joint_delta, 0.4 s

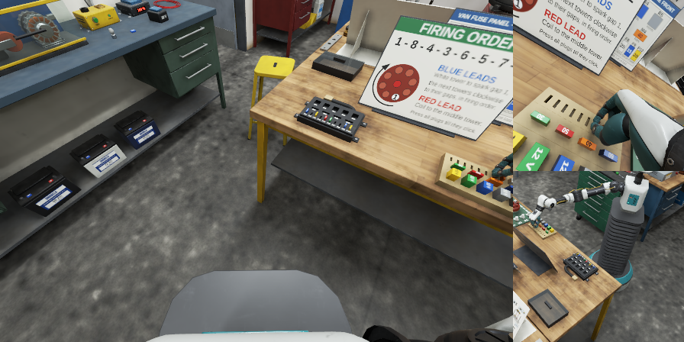R joints 31 64 55 57 -62 7, 442 -740 39, 6 12 -99, 81 -59 -2, 0, tips 17 40 122, 17 53 123, 7 45 63, -10 42 56, -22 41 51. Torso joints 301. Base. Camera 101 -7 531, 59 0 -81, -1 -100 0

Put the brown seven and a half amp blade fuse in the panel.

R497502498505503498500t499499500i500501500m500500503r500500502l500500501 B500500500
